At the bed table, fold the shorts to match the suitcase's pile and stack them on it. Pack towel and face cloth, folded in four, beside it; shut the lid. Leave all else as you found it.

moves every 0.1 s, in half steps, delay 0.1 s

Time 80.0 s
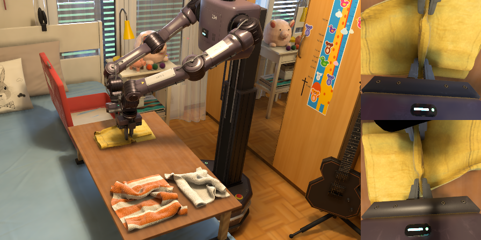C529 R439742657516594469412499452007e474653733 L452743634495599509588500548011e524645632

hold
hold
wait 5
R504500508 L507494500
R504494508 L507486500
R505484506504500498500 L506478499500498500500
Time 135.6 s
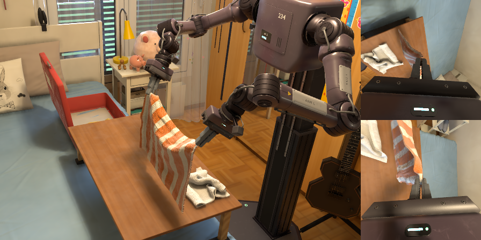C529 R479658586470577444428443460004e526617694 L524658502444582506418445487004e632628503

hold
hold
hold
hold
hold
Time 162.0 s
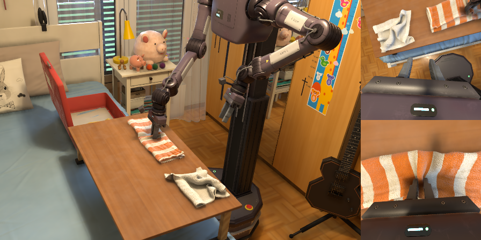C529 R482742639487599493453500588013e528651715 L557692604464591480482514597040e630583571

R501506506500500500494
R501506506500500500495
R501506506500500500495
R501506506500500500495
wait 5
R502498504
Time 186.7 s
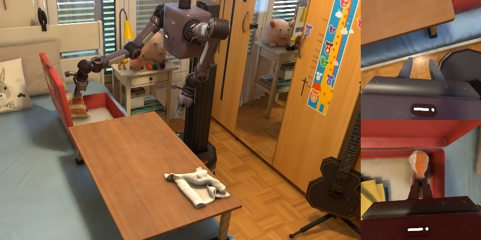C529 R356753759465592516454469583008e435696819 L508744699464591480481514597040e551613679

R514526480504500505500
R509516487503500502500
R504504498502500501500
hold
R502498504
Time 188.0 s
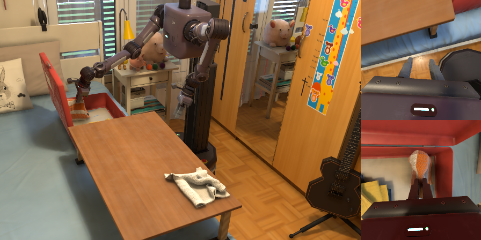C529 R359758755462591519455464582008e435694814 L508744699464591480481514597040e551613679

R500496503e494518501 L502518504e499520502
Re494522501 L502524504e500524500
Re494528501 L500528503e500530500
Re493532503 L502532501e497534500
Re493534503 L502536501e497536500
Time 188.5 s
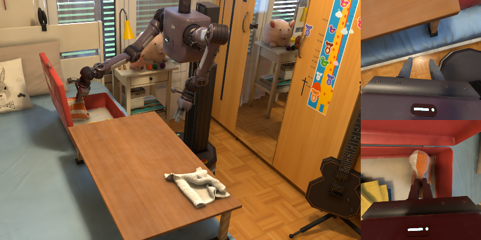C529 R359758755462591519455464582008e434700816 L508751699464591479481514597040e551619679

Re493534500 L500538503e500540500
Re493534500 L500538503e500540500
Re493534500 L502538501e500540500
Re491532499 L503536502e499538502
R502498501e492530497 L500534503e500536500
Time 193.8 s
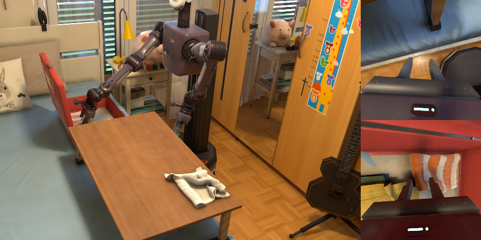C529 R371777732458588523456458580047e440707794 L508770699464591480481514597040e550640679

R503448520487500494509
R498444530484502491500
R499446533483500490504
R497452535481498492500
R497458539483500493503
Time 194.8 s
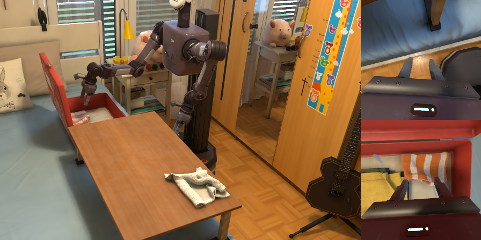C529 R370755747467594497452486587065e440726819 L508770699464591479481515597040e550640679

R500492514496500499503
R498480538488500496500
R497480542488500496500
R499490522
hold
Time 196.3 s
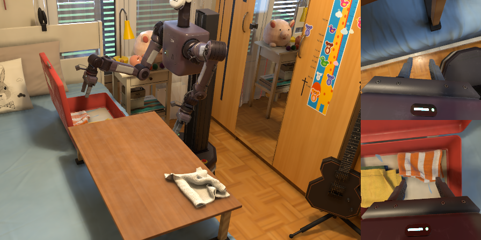C529 R369750760470594484452500588071e448733824 L508770699464591480481514597040e551640679

hold
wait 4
R499498502
hold
hold
R502500501
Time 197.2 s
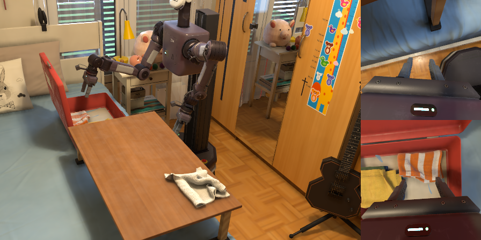C529 R369749760469594483452500588071e448733824 L508770699464591480481514597040e551640679

hold
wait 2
R503520482502500497487
R504540463503500495476
R506548457502500494500
R507550463501500496464
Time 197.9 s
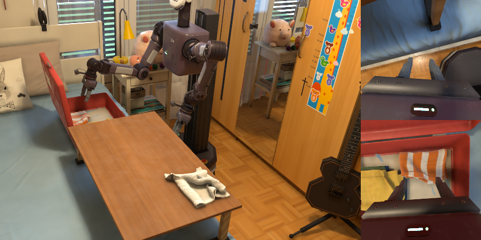C529 R369757753473595485452500588071e447731821 L508770699464591480481514597040e551640679

R505552469502498497500
R503552475502498497466
R502552480501500496500
R502556484502500494494
R501560488502500494500
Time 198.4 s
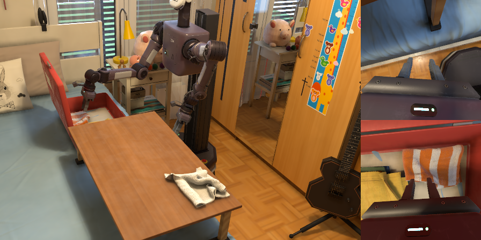C529 R370772746477597488451500587028e446729817 L508770699464591480481514597040e551640679

R500556493502500497500
R501534498501500498500
hold
hold
R500498503
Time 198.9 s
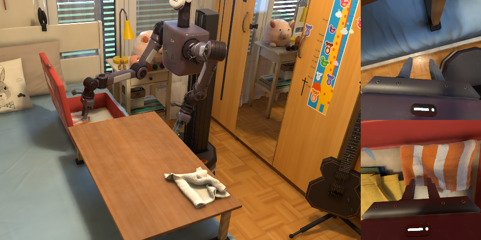C529 R370780745479597489451500587028e445728816 L508770699464591479481514597040e551640679

R500500503
R500504503
R500508503
R500510503
R500510503
R500508500
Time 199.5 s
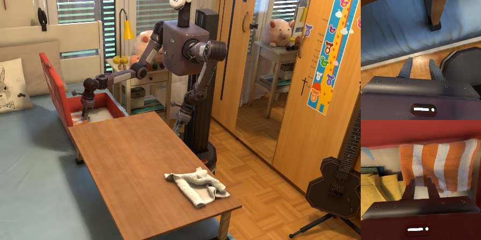C529 R370782745479597489451500587028e445728816 L508770699464591480481514597040e551640679

R500508500
R500508500
R500510503
R500510503
R500510503
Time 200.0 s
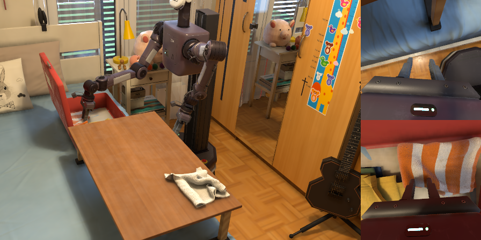C529 R370785745479597489451500587028e445728816 L508770699464591480481514597040e551640679

R500510503
R502510501
R500510500
R500508500
R500510503
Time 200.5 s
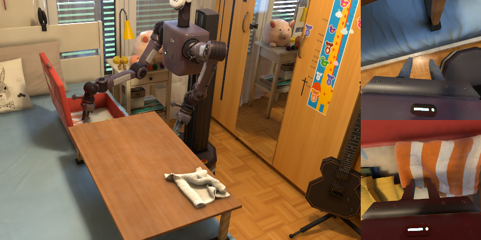C529 R369788745479597489451500587028e445728815 L508770699464591480481514597040e551640679

R500512503500502500500
R500512503
R502514501
R500516503
R500498503
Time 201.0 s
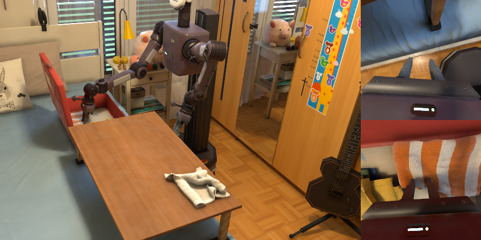C529 R369790745478597489452500588028e444727815 L508770699464591479481514597040e551640679

hold
hold
hold
hold
hold
R504478505
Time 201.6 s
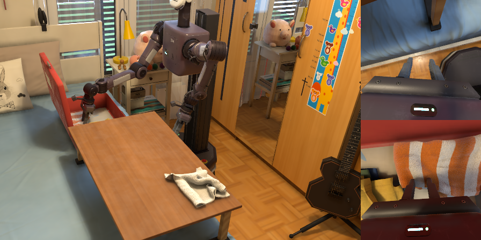C529 R369790745479597489452500588028e444727815 L508770699464591480481514597040e551640679

R507450505498498499500
R507438505
R504436505499500502506
R503440510498500503500
R502442514497500505511
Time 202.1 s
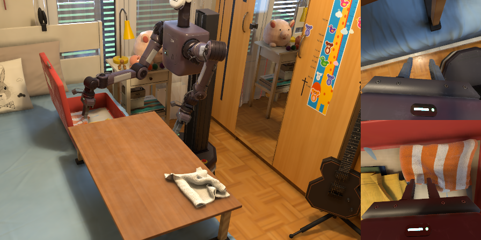C529 R370778745479597488452500588028e446729816 L508770699464591480481514597040e550640679

R502442521497500505500
R500444527497500505506
R500446532498500506500
R497446535498500506505
R497446542497500505500
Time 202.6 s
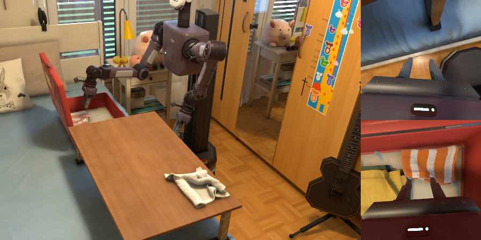C529 R371762751474595485451500587045e448732821 L508770699464591480481514597040e550640679

R497450542497500505500
R500472527
R500490510
hold
hold
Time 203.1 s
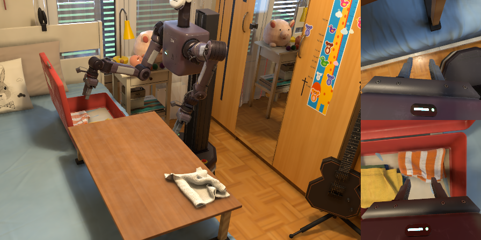C529 R370753758471594483451500587050e449734824 L508770699464591480481514597040e551640679

hold
hold
R499494502 L500494503
R499486502e498486499 L500486503e500488500
R502476501e500474500 L502476501e501480498
R502468501e500466500 L502468501e503472500
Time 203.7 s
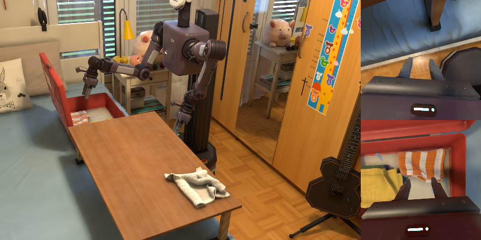C529 R370752758471594483451500587050e449733824 L508769699464591480481514597040e550638679

R500462503e498462499 L502462501e500464500
R500454503e497458498 L500454503e499454502
R500448503e498456496 L500446503e495446504
R500450503e498456496 L503450502e495448504
R502456501e498458499 L502456501e499458502
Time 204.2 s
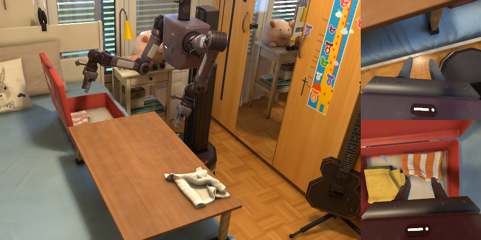C529 R370740758471594483451500587050e449722824 L508758699464591480481514597040e550626680

R502460501e498458499 L500460503e501462498
R500458503e498458499 L500458503e501462498
R500458503e498458499 L500458503e500460500
R500460503e498460499 L500460503e500462500
R500462503e498460499 L502460501e501462498
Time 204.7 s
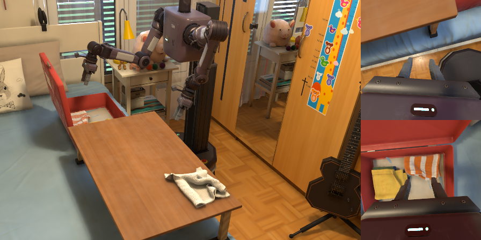C529 R370729758471594483451500587050e449711824 L508746699464591480481514597040e549615680

R500458503e498458499 L502458501e500460500
R502458501e498458499 L500458503e501460498
R502456501e498458499 L500458503e500460500
R500460503e498458499 L502458501e500460500
R500458503e498458499 L502458501e500458500
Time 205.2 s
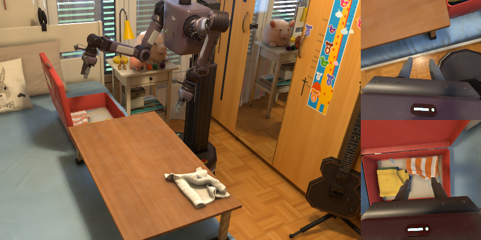C529 R370717758471594483451500587050e449700824 L508735699464591480481514597040e549604680

R500460503e498458499 L502460504e501462498
R500458503e498458499 L502458504e500460500
R500458503e500458497 L500456503e500458500
R500456503e500458497 L500456503e500458500
R500458503e498458499 L500458503e501460498
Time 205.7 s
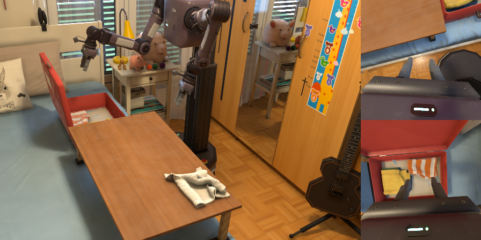C529 R370706758471594483451500587050e449688824 L508724699464591480481514597040e549592680

R502458501e498458499 L502458501e500460500
R502460501e498458499 L502460501e501462498
R500460503e498458499 L502460504e501462498
R500460503e498458499 L502460504e501462498
R500458503e498458499 L500458503e500460500
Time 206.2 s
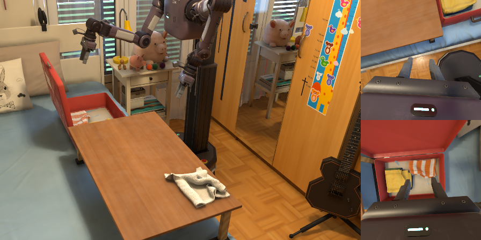C529 R370695758471594483451500587050e449677824 L508712699464591480481514597040e550581680

R500460503e498458499 L502460501e501462498
R500466503e502460501 L502468501e505472496
R502478504e502468501 L502476504e506482495
R502486504e500482500 L502486504e504488498
hold
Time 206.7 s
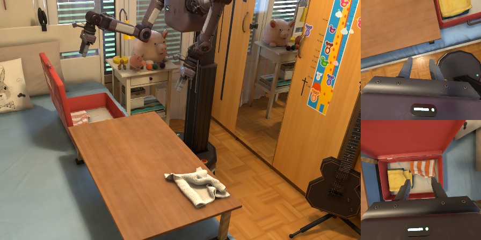C529 R370686758471594483451500587050e449667824 L508703699464591480481515597040e551573679

hold
L500496503
hold
hold
hold
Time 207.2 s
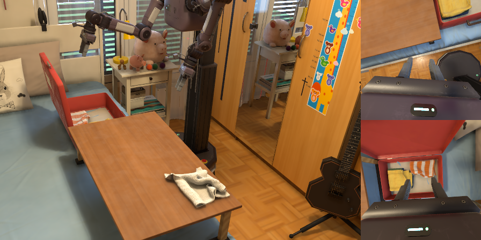C529 R370685758471594483451500587050e449666824 L508703699464591480481514597040e551572679

B500503500
B500506500
B500511500
B500515500
B500519500
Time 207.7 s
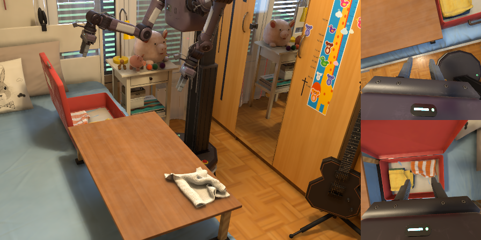C529 R371685756471594483451501587050e450666822 L509703696464591479481515597040e552572677

B500522500
R502498501 B500526500
B500530500
B499533501
B499536501
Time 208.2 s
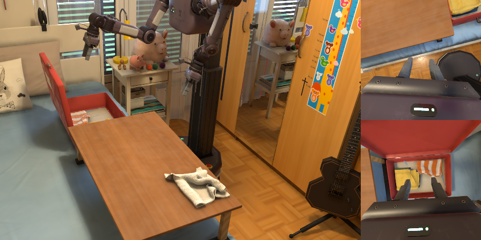C529 R378685743471594483451500587050e457666811 L516703684464591479481515597040e558572665

B500540500
B500543500
B500545500
B499548500
B499551500
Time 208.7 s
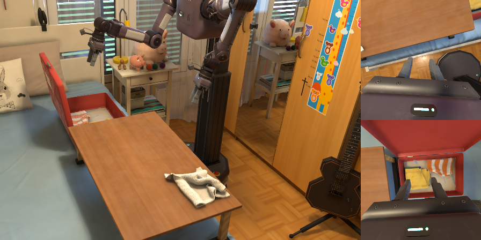C529 R391686720471594483451500587050e471666786 L529703661464591479481515597040e572572641

B500553501
B500555501
B500557500
B499559500
B499560500
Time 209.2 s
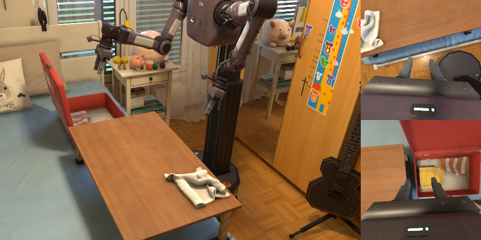C529 R407686693471594483451500587050e486666760 L545703634464591479481515597040e587572615

B500561500
B500562501
B499563501
B499563500
B500563500
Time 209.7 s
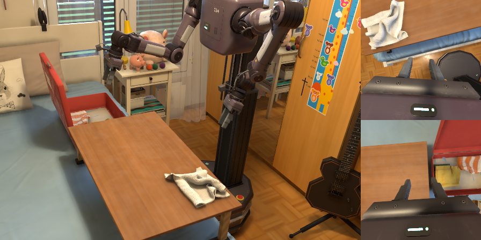C529 R422686666471594483451500587050e499666736 L560703607464591479481514597040e601572591

B500563501
B500563501
B499563500
B499562500
B499560500
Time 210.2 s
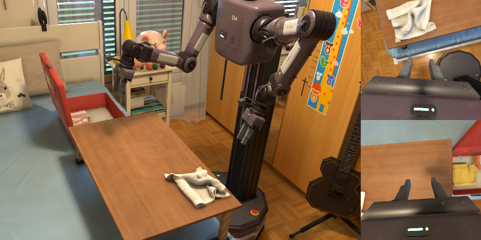C529 R439686636471594483451500587050e516666705 L577703577464591479481514597040e619572561

B500559500
B500557500
B500555501
B499553501
B499552500
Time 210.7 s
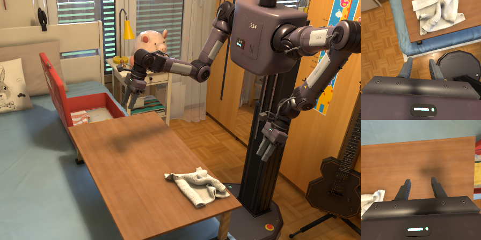C529 R456686606471594483451500587050e535666672 L595703547464591479481514597040e638572528

B500549500
B500546500
B500543500
B500540500
B500537501
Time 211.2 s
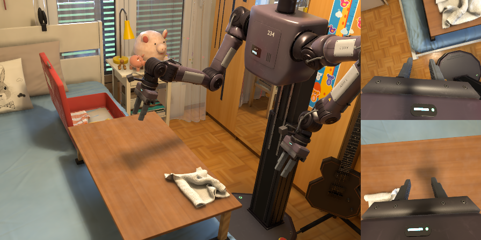C529 R468685586471594483451500587050e546666654 L606703527464591479481514597040e648572510

B499533501
B499530500
B500527500
B500523500
B500518500
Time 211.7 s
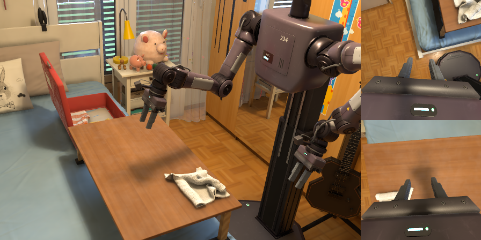C529 R477685571471594483451500587050e555666639 L615703513464591479481514597040e657572494

B500515500
B500511500
B500507500
hold
hold
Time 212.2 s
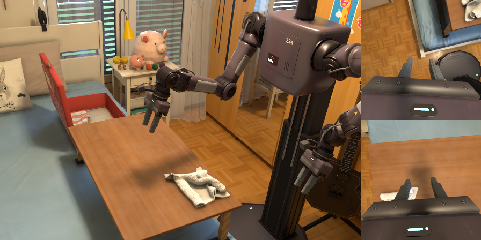C529 R480685565471594483451500587050e558666632 L618703507464591479481514597040e661572488

hold
hold
L502502501
L501506498498502499500e513508499
L500510500500506497500e522514501
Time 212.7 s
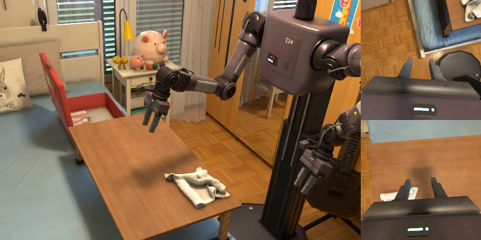C529 R480685566471594483451500587050e558666632 L618703507464591479481515597040e661572488

L497514500498508496500e530522499
L496520499496508495500e537534499
L490526500496510495500e540544499
L486530502499514494500e543552501
L479532505499516494500e542562503
